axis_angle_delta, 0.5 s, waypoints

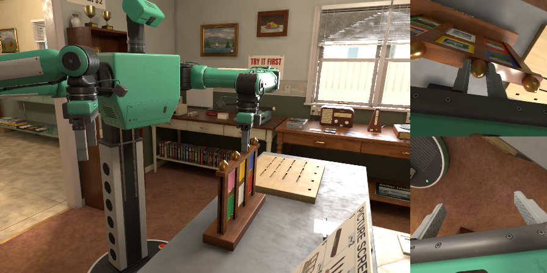R 436 -411 320, 0 0 -100, 82 -58 0, 110. L 579 64 254, 0 0 -100, -42 91 0, 25. Base. Camera 1106 -704 527, -66 71 -25, 73 68 1

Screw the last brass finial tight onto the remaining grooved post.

right position: 0.0 0.0 0.0
left position: 0.0 0.2 -0.1; rotation: 0.00 0.00 -1.00 61.5; gripper: 0.0
base: 0.0 0.0 0.0
